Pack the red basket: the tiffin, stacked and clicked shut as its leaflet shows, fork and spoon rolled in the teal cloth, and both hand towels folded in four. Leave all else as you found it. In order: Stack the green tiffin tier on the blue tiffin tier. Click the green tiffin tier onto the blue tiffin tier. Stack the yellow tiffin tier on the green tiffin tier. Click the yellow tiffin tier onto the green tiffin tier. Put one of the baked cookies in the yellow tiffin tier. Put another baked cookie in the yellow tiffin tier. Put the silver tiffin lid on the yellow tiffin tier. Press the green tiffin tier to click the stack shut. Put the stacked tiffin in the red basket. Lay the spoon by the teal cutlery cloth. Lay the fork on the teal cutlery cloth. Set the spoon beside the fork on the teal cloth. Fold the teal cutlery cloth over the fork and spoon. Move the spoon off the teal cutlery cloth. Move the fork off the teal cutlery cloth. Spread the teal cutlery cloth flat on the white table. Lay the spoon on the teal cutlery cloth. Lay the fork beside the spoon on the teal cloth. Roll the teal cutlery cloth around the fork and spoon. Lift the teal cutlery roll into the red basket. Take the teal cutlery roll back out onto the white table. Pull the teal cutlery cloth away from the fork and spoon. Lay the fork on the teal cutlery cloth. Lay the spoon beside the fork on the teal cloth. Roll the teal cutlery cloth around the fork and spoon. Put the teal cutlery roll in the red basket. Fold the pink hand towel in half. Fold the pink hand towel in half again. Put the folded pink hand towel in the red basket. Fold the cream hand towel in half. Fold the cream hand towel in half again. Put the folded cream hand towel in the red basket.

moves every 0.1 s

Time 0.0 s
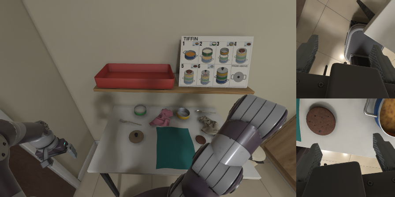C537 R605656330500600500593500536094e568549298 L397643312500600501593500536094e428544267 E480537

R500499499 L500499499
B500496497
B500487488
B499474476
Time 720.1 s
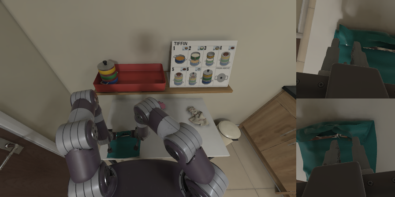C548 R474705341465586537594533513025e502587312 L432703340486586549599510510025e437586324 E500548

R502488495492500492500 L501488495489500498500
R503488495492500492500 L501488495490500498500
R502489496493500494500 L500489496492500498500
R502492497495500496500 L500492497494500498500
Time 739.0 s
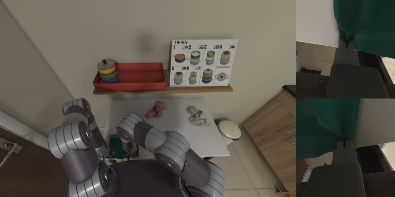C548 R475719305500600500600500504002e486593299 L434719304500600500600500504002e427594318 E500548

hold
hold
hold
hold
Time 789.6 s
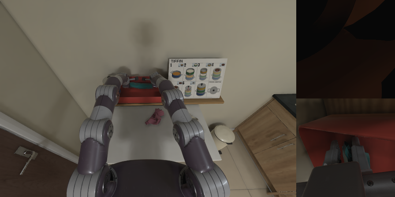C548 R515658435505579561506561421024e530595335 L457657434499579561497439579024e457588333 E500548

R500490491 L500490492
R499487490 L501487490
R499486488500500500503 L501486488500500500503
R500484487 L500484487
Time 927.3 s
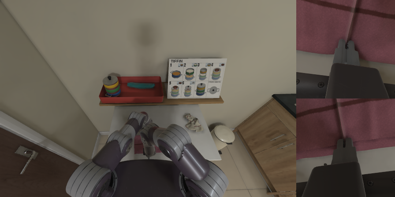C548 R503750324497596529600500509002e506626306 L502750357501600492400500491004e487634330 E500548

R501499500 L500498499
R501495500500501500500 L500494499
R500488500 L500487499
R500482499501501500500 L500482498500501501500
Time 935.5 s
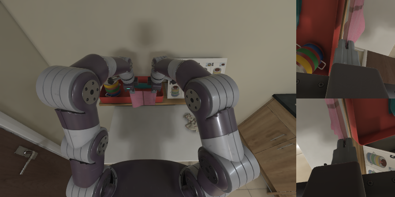C548 R509619371491596526499474596002e537545294 L478618370505596527503527404003e462539292 E500548

hold
hold
R500501506501501500500 L500500507502501501500
R500501513502501500500 L500500515503501501500
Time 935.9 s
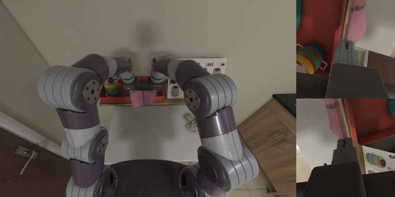C548 R509619372491596526499473596002e537546295 L478617372504596528503528404003e462539292 E500548

R500501523504500500500 L500501524504501500500
R500502530505500500500 L500500531504501500500
R500501533505501501500 L500501534505500500500
R500501534505501501500 L500501535506500500500
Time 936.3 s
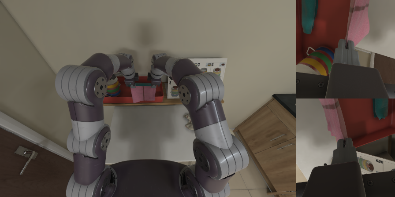C548 R508619385490594532500468595002e536549301 L478618385505594533502533406003e463543300 E500548

R501502533505501500500 L500501534506500500500
R501503532505501500500 L500503532505500500500
R501507530504501500500 L500507530
R500511528503500500500 L500511528503501500500
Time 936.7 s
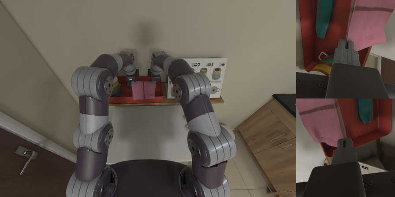C548 R508621399490593536500464593002e534556311 L478620398505593537502537407003e464550309 E500548

R500515526503500500500 L500514527
R501517524 L500517525502500500500
R501519522502501500500 L500520522502500500500
R501522520502501500500 L500522520
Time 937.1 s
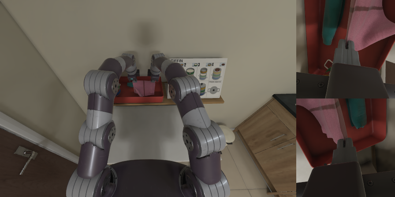C548 R508628408490592538500462592002e533565319 L478627408505592539502539408003e464559318 E500548

R501525516 L500524516502500501500
R500527513 L499527513
R500529509 L500528509
R501530506 L500530506500500500500
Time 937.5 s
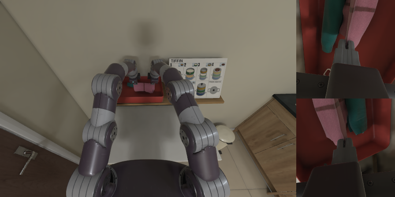C548 R508639414490592539500461592002e532574325 L477638413504592540502540408003e465566324 E500548

R501530504500500500500 L499530504
R501528504 L499528504
R501526504 L499526504
R501525503500501499500 L499525504
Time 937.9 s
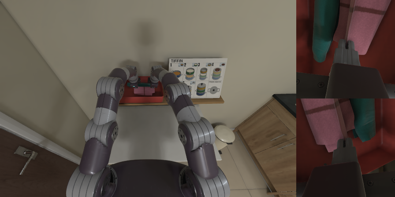C548 R508651416490592538500462592002e531581328 L477649416505592539502539408003e465573328 E500548

R501519502 L499519503
R501514501 L499514501
R501507500
L500502499
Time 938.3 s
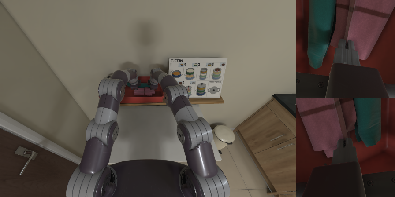C548 R508655417491592538500462592002e531585330 L477654417505592540502540408003e465576329 E500548

hold
hold
R500496498 L499496498499501501500
R500491497 L499492498
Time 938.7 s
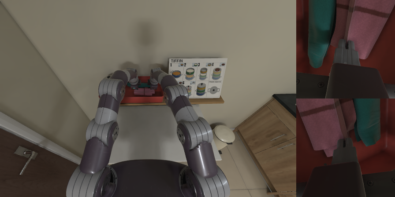C548 R508654417491592538500462592002e531585330 L477653417504592539502539408003e465576329 E500548

R499486496499501500500 L500486497499500500500
R499483494 L500483494499500500500
R499482492499500501500 L500483492498500500500
R499483490498500501500 L501484491498500500500
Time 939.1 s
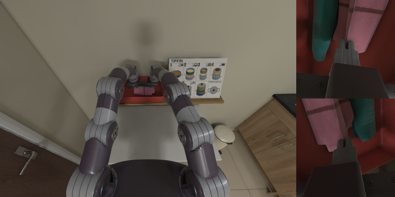C548 R508648415491593537500463593002e531581328 L477647415505593537502537407003e465573328 E500548

R500485487497500500500 L501485488497500500500
R500486484497500499500 L501486484497500501500
R500490481497500499500 L500490481497500501500
R500494479496500499500 L500493480496500500500
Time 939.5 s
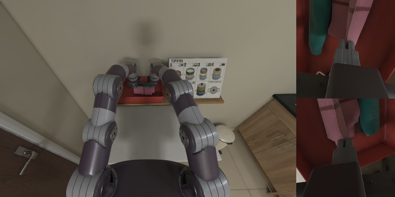C548 R507643409492594533500467594002e531574325 L477642408504594533502533406003e465567324 E500548

R500500479495500499500 L500499479495500500500
R500505480494500499500 L500505480494500501500
R500511481493500499500 L500510481493500501500
R500513483494500499500 L500512483493500501500
